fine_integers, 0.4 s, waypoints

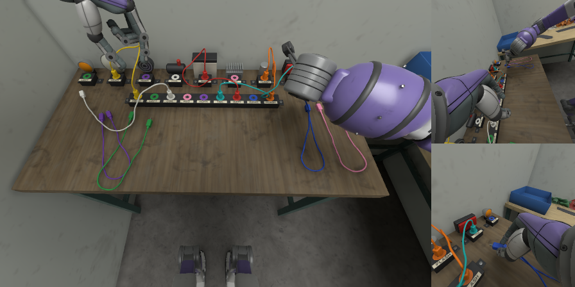R 535 -257 87, 41 5 -91, 26 -96 7, 1, tips 15 36 124, 16 59 124, 7 45 62, -10 43 56. L 452 158 264, -23 -11 -97, -42 91 0, 14, tips 14 -27 124, 15 -68 126, 7 -43 74, -10 -40 66. Base. Head 0 62. Camera 155 0 483, 47 0 -88, 0 -100 0
53485,-25702,8687,30307,4259,6631,127,1521,3592,12362,1578,5927,12443,691,4512,6247,-1006,4271,5579,45170,15825,26365,6233,-28241,801,1363,1430,-2673,12438,1529,-6761,12574,651,-4310,7401,-1014,-4024,6561,0,0,0,15,10800

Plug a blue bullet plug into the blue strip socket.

53321,-24827,12951,29233,9458,2213,0,1729,5372,11707,1875,4233,11792,688,4513,6236,-1004,4275,5571,45156,15818,26374,6235,-28243,800,1337,1447,-2664,12371,1521,-6730,12572,645,-4320,7422,-1012,-4024,6571,-7,0,-1,18,10796
